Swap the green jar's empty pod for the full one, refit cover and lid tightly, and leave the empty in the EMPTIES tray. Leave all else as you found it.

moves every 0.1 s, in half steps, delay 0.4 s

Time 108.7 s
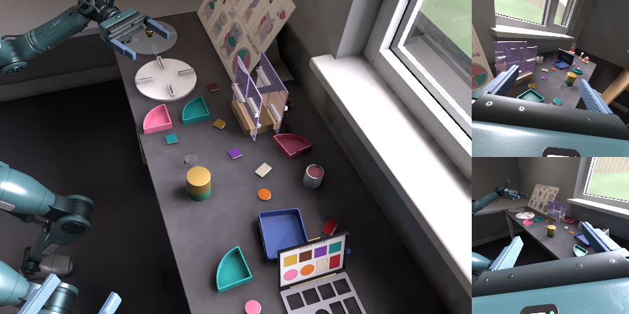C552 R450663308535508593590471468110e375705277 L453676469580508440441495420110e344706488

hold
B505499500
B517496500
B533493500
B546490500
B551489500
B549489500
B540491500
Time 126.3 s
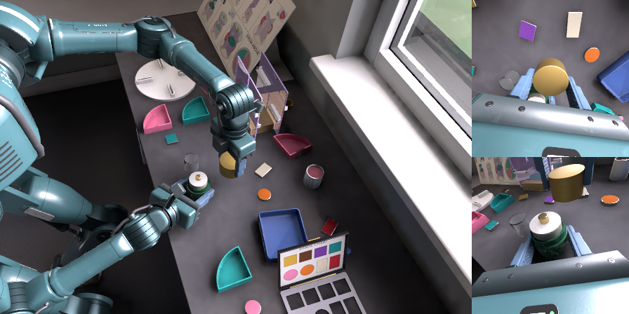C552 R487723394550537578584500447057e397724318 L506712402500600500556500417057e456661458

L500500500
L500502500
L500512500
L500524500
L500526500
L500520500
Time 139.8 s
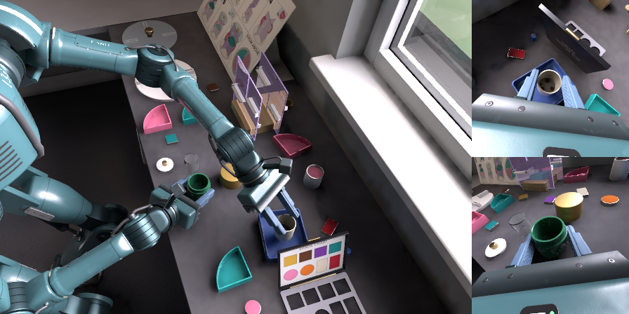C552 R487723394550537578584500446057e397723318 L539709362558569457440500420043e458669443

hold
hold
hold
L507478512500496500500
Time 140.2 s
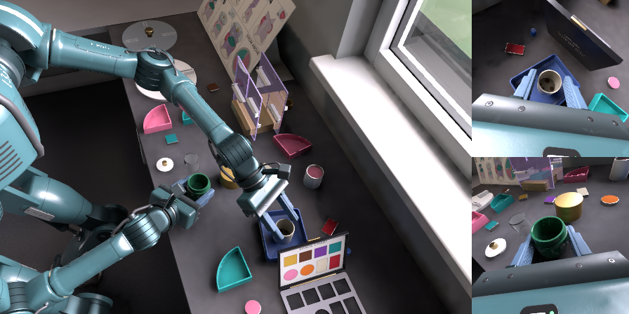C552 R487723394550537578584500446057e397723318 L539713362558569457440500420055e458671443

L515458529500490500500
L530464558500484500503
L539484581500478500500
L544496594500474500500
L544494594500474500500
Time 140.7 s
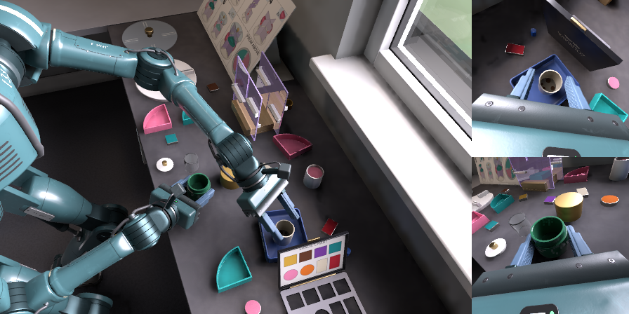C552 R487723394550537578584500446057e397723318 L539712362559569457441500419056e458670443

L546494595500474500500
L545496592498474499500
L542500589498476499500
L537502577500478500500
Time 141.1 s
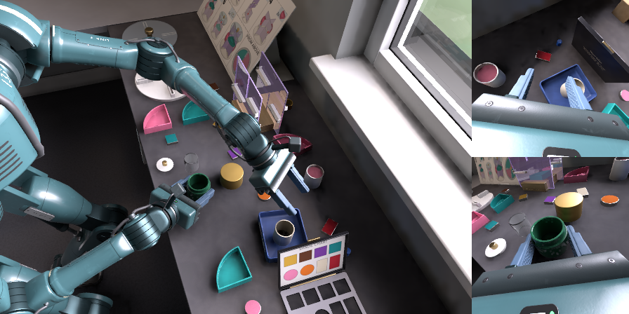C552 R488723394550537578584500446057e397723318 L546707378564569466454500411059e457668449

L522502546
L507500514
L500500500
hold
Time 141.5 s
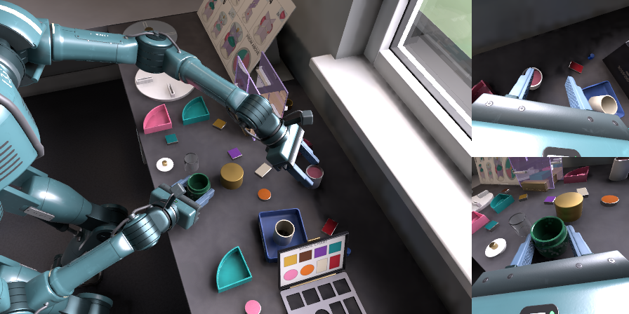C552 R487723394550537578584500446057e397723318 L556706397570568478471499404059e456667454

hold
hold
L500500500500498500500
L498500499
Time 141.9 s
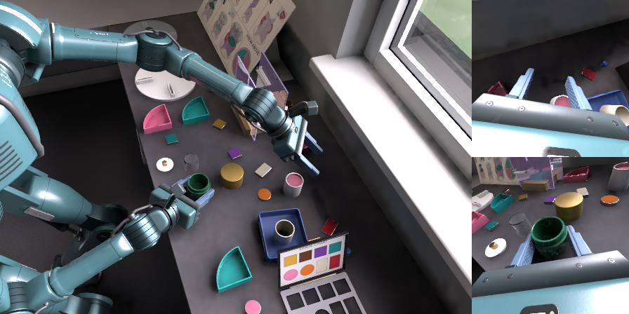C552 R487723394550537578584500446057e397723318 L558706403571569482476500403059e456666454

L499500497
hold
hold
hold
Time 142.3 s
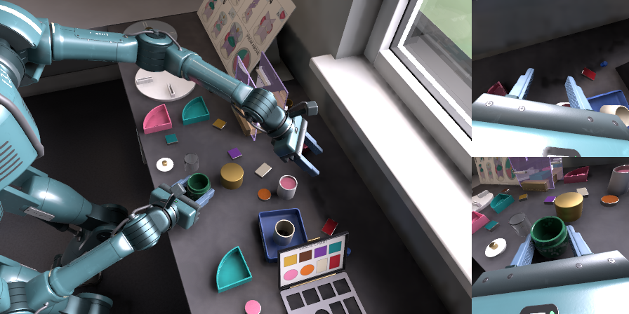C552 R487723394550537578584500446057e397723318 L558706403571569483477500403059e457666454

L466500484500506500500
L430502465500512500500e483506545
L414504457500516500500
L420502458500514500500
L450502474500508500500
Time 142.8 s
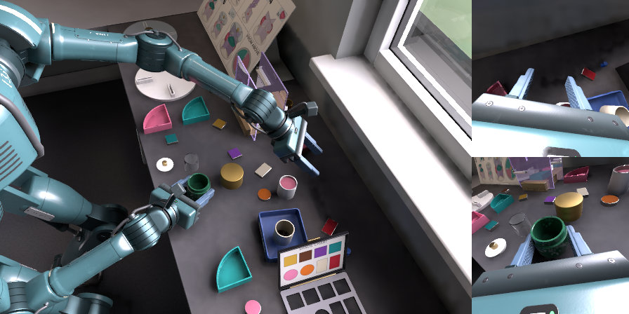C552 R487723394550537578584500446057e397723318 L558707403571569483477500403059e457667454

L483500490500504500500
L498502499
hold
hold
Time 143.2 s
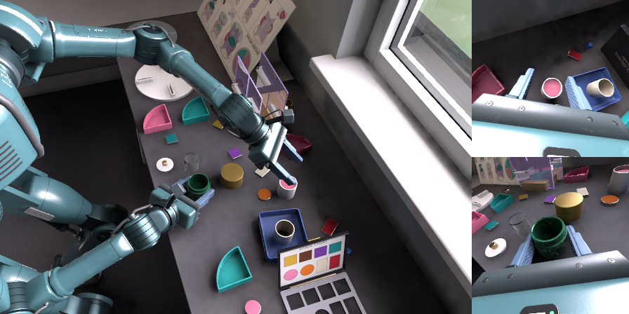C552 R488723394550537578584500446057e397723318 L543707395569568476468500405059e453668462

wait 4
L509518500500500500496
L519538498
L514542498
L505532498
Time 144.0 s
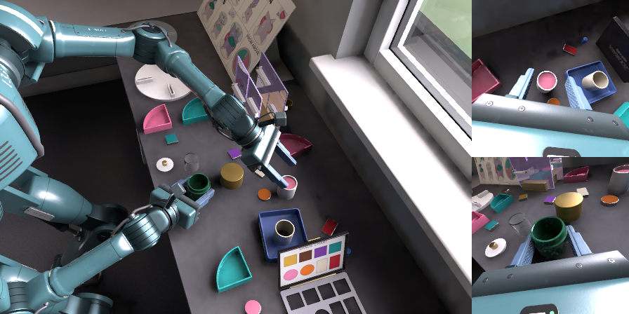C552 R487723394550537578584500446057e397723318 L541707394569568475466500406059e452669463

L500516500
hold
hold
L500500500500500500484
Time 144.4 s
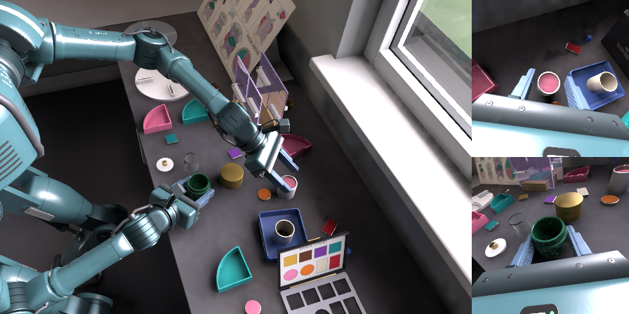C552 R488723394550537578584500446057e397723318 L543713394569568475466500406055e452671461

hold
hold
hold
hold
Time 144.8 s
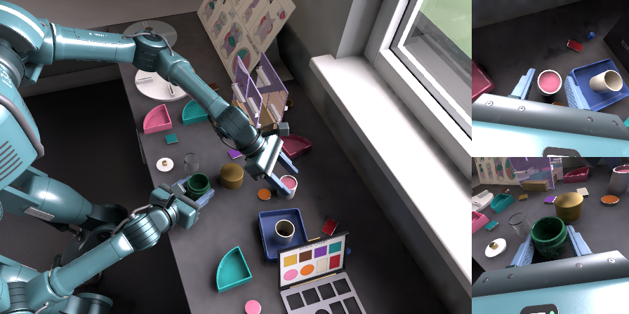C552 R487723394550537578584500446057e397723318 L543715394569568475466500406055e452672460

hold
L498462499
L494428499500502500500
L472424498500508500500
L448450498500514500500
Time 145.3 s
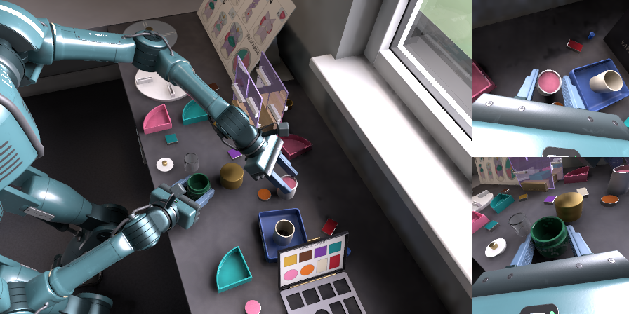C552 R487723394550537578584500446057e397723318 L543715394569568475466500406043e452672460

L422472496500520500500e476486555
L405486495500524500500e468490562
L396496495500528500500
L394498494500530500500
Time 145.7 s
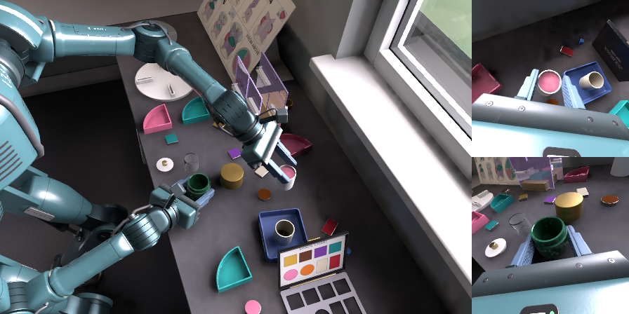C552 R488723394550537578584500446057e397723318 L539703393568568473463500407043e452668463

L393496493502528501500
L393496493501528503500
L393498493499528502500e461488546
L398498496500528500500
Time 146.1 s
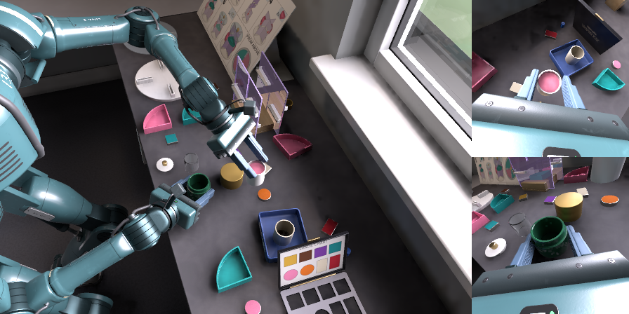C552 R488723394550537578584500446057e397724318 L519700392562568461447500415043e446666476

L422506496500522500500
L453516497499514502500
L479514497
hold
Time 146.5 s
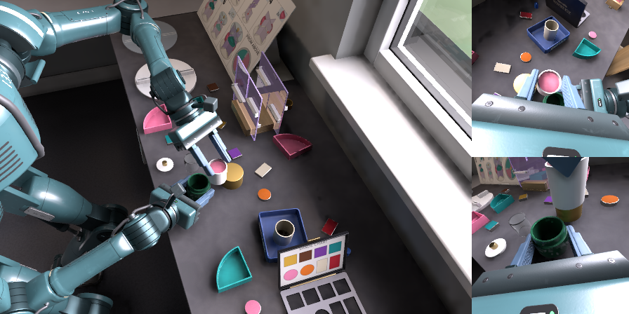C552 R488723394550537578584500446057e397724318 L497699391553568450431500428043e438665486

hold
hold
L501508503
L501518503
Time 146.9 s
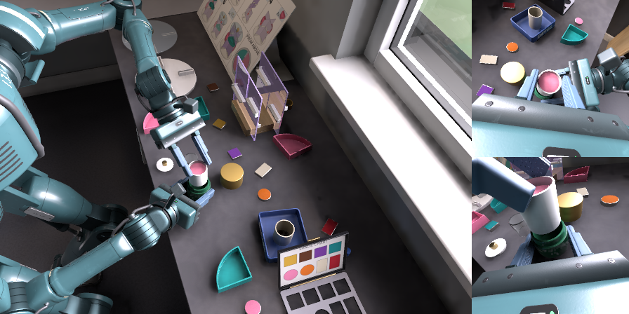C552 R488723394550537578584500446057e397724318 L488701391548568445425500434043e433665491

L501522503
L500524500
L500530500
L500534500
L500532500
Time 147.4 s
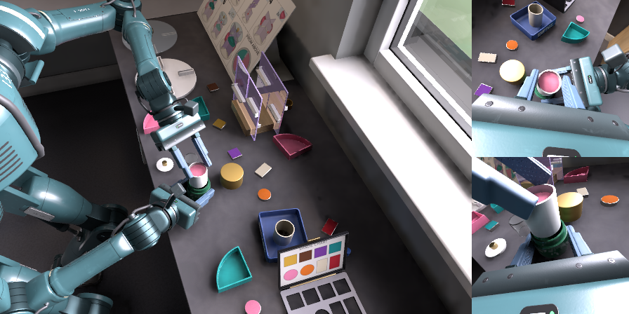C552 R488723394550537578584500446057e397724318 L488703391548568445425500434043e432666491

L500524500
L500518500
L500512500
L500506500
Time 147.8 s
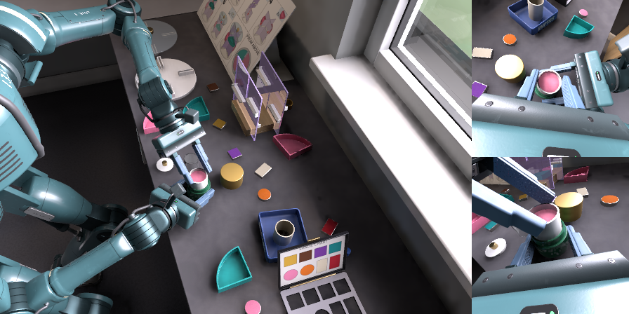C552 R488723394550537578584500446057e397724318 L488710391548568445425500434043e431669490

hold
hold
L500504500502500501510
hold
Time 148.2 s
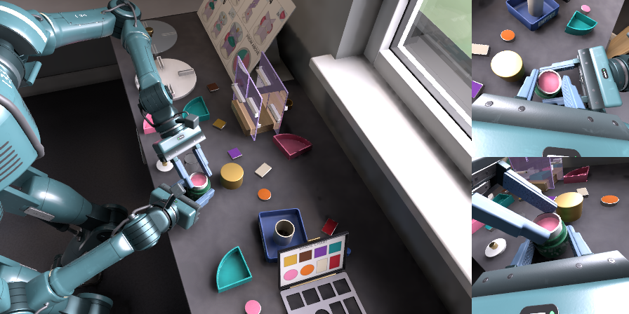C552 R487723394550537578584500446057e397724318 L488713391548568445425500434043e431671490

hold
hold
L493490506
L482470514
L463468531504500502500
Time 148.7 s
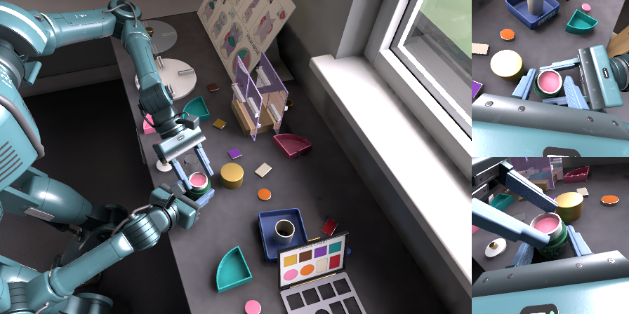C552 R488723394550537578584500446057e397724318 L488713391548569445425500434053e431671490

L441488550505500504500e451468543
L425506560505500504500e431468552
L422512563506500505500
L430520555506500505500
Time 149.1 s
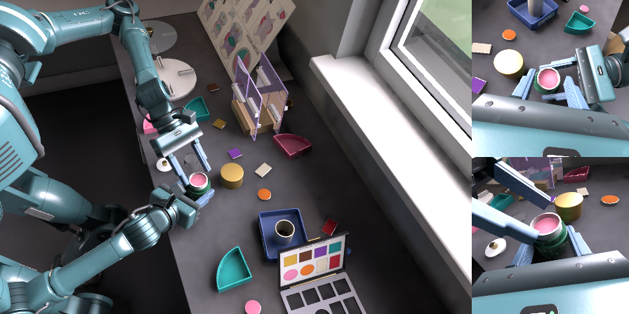C552 R488723394550537578584500446057e397724318 L485709393548569445425500434053e430670491

L446530543505500504500
L465528528
L485514513
hold
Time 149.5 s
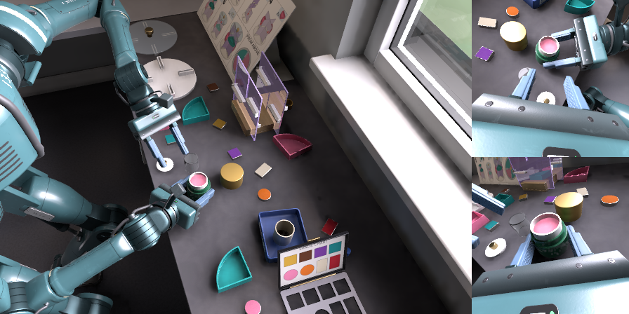C552 R488723394550537578584500446057e397724318 L470710406546573449425501434053e416663501

hold
L504522495500500500470
L508542493
L507544494
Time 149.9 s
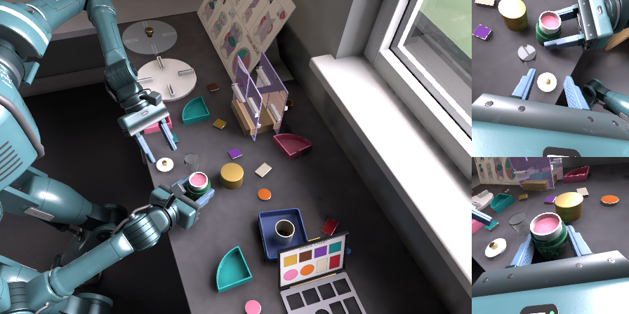C552 R487723394550537578584500446057e397724318 L464714410545574450425500434053e407661505

L504532497
L500518500
hold
L499506502501500503500
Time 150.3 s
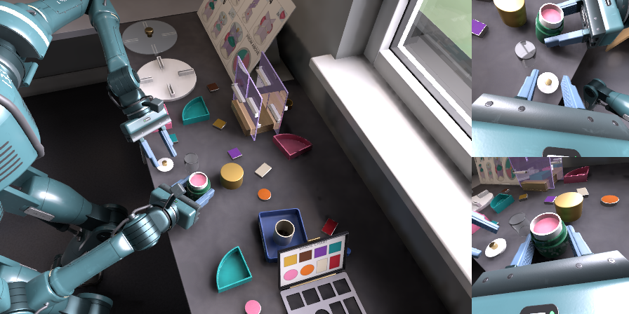C552 R487723394550537578584500446057e397724318 L465720409545574449425500434038e409663504

L499506502501500503476
hold
hold
hold
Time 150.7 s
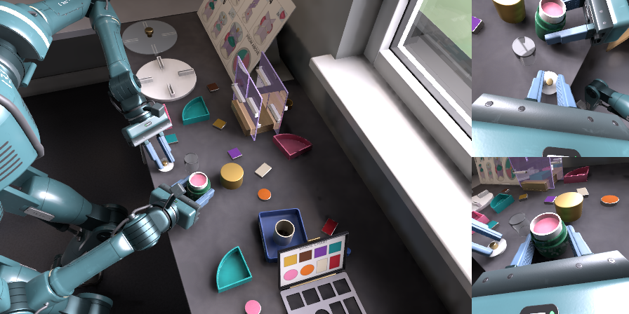C552 R487723394550537578584500446057e397724318 L465722409545573449425500434024e409665504

hold
hold
L500466500
L503428499
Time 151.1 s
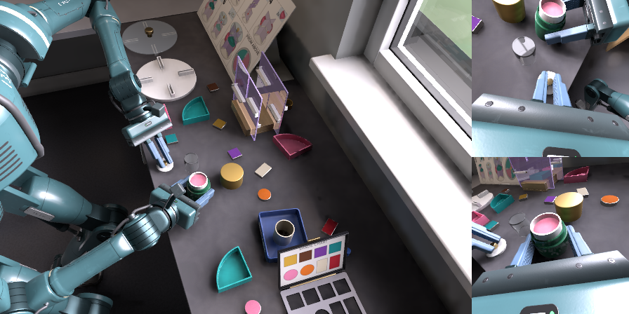C552 R487723394550537578584500446057e397724318 L465722409545574449425500434012e409665504

L512414488
L526432477e539484488
L548456459e566500472
L566474445
L576484437
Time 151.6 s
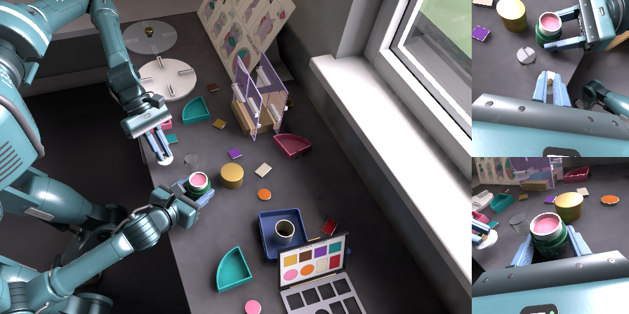C552 R487723394550537578584500446057e397724318 L465713409544574450425500434012e409662504

L576490437
L559502450
L539512470
L517512488
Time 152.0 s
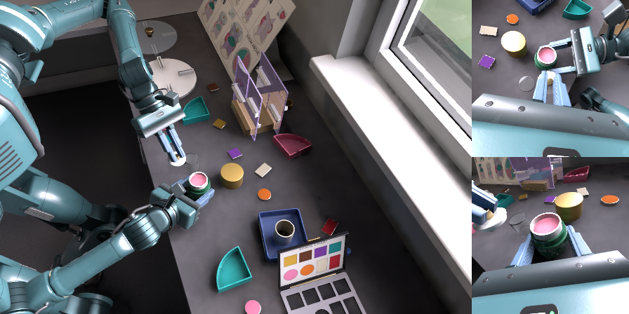C552 R488723394550537578584500446057e397724318 L477704400544574449425500434012e422662499

hold
L500500500
hold
L500502500
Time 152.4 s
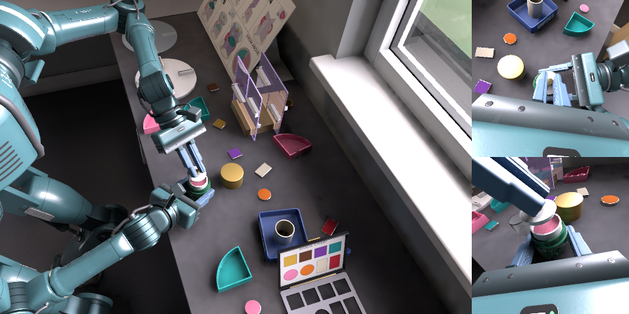C552 R488723394550537578584500446057e397724318 L488705390544574450425500434012e435666488

L499508502
L499516502
L501516503
L500514500
L500514500
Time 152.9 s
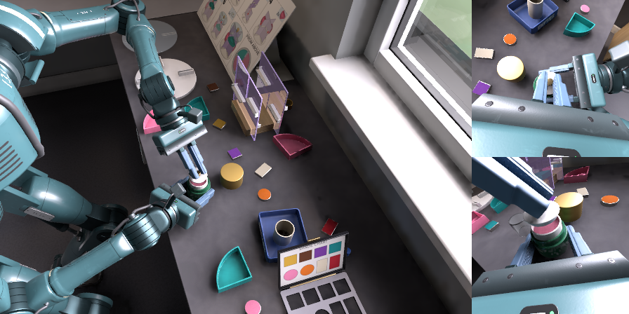C552 R488723394550537578584500446057e397724318 L488706390544574449425500434012e435666488

L500516500
hold
hold
hold
